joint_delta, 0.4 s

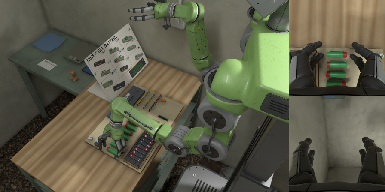R joints -4 -6 58 109 147 98 61, 613 -181 550, 98 0 -18, 0 100 0, 126, tips 18 -74 147, 18 74 147, -18 74 147, -18 -74 147. L joints -3 -6 41 64 112 122 -43, 508 280 53, 0 43 -90, 100 0 0, 77, tips 18 46 147, 18 -46 146, -18 -46 146, -18 46 146. Torso joints 814. Base. Camera 51 703 1120, 35 -57 -75, -85 -52 0

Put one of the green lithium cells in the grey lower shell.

L500506484497513479517489t500495500i500506500m500506500r500494500 B500500500
